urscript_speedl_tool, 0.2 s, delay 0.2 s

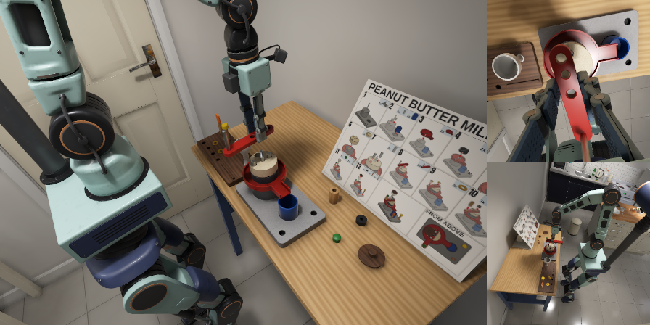R -32 399 557, 1 100 0, 57 0 -82, 28. Base. Camera 640, -11 67 74, 99 16 0

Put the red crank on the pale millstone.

speedl(in_tool([-0.004, 0.002, 0.041, -0.01, -0.02, 0.10]), a=5)
rq_move(222)
set_base([0.000, 0.000, 0.00])
